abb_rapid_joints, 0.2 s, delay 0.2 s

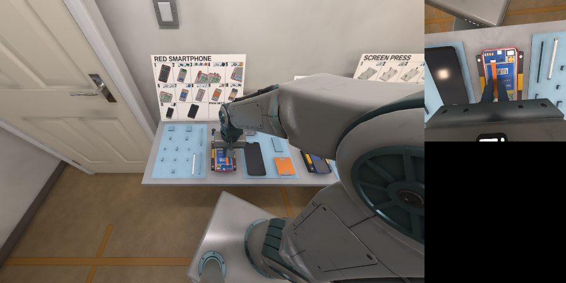R joints -87 5 -40 130 4 46 18, 286 257 39, 0 0 -100, -44 90 0, 8. Torso joints 405. Base. Head 26 55. Camera -11 182 552, 52 25 -82, 44 -90 0
MoveAbsJ [-86.9,5.1,-39.8,130.1,4.5,45.9,18.3], vmax, fine, tool0;
g_MoveTo 8.3;
Set_torso [404.8];
Set_base [0.0,0.0,0.0];
Set_head [25.9,54.9];

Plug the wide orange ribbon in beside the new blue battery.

MoveAbsJ [-86.7,5.6,-39.7,130.3,4.9,45.4,17.8], vmax, fine, tool0;
g_MoveTo 12.4;
Set_base [-0.2,0.1,0.0];
